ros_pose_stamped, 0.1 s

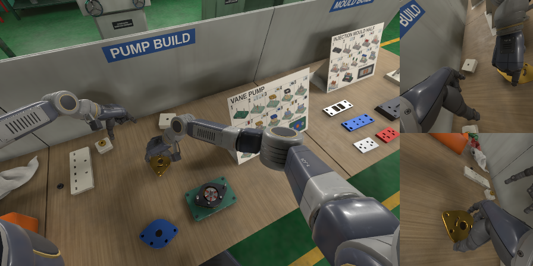R 464 168 41, 0 1 -100, -7 100 1, 58, tips 16 -3 124, 15 94 125, 6 45 63, -10 43 56, -22 42 50. L 543 300 153, 0 0 -100, -77 64 0, 64, tips 15 8 124, 15 -100 125, 6 -43 74, -10 -40 66, -21 -39 59. Base. Head 0 53. Camera 109 2 705, 60 0 -80, 0 -100 0
right_pose: {position: {x: 0.4640, y: 0.1681, z: 0.0413}, orientation: {x: 0.033, y: -0.999, z: -0.003, w: 0.001}}
right_gripper: {position: 0.0579}
right_thumb: {thumb_x: 0.0160, thumb_y: -0.0033, thumb_z: 0.1244}
right_index: {index_x: 0.0155, index_y: 0.0944, index_z: 0.1254}
right_middle: {middle_x: 0.0061, middle_y: 0.0448, middle_z: 0.0626}
right_ring: {ring_x: -0.0099, ring_y: 0.0432, ring_z: 0.0556}
right_little: {little_x: -0.0217, little_y: 0.0420, little_z: 0.0504}
left_pose: {position: {x: 0.5432, y: 0.3003, z: 0.1534}, orientation: {x: -0.422, y: 0.907, z: 0.000, w: 0.001}}
left_gripper: {position: 0.0643}
left_thumb: {thumb_x: 0.0154, thumb_y: 0.0075, thumb_z: 0.1240}
left_index: {index_x: 0.0151, index_y: -0.1003, index_z: 0.1255}
left_middle: {middle_x: 0.0063, middle_y: -0.0432, middle_z: 0.0740}
left_ring: {ring_x: -0.0103, ring_y: -0.0403, ring_z: 0.0661}
left_little: {little_x: -0.0212, little_y: -0.0390, little_z: 0.0594}
base: {forward: 0.0000, left: 0.0000, turn_left: 0.000}
head: {pan: -0.001, tilt: 0.926}

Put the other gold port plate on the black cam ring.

right_pose: {position: {x: 0.4590, y: 0.1613, z: 0.0464}, orientation: {x: 0.012, y: -1.000, z: -0.004, w: 0.001}}
right_gripper: {position: 0.0429}
right_thumb: {thumb_x: 0.0172, thumb_y: 0.0265, thumb_z: 0.1243}
right_index: {index_x: 0.0169, index_y: 0.0640, index_z: 0.1243}
right_middle: {middle_x: 0.0061, middle_y: 0.0448, middle_z: 0.0625}
right_ring: {ring_x: -0.0102, ring_y: 0.0426, ring_z: 0.0559}
right_little: {little_x: -0.0213, little_y: 0.0420, little_z: 0.0503}
left_pose: {position: {x: 0.5431, y: 0.3000, z: 0.1535}, orientation: {x: -0.422, y: 0.907, z: 0.000, w: 0.001}}
left_gripper: {position: 0.0640}
left_thumb: {thumb_x: 0.0154, thumb_y: 0.0066, thumb_z: 0.1240}
left_index: {index_x: 0.0152, index_y: -0.1005, index_z: 0.1254}
left_middle: {middle_x: 0.0063, middle_y: -0.0432, middle_z: 0.0741}
left_ring: {ring_x: -0.0104, ring_y: -0.0400, ring_z: 0.0657}
left_little: {little_x: -0.0216, little_y: -0.0387, little_z: 0.0596}
base: {forward: 0.0000, left: 0.0000, turn_left: -0.001}
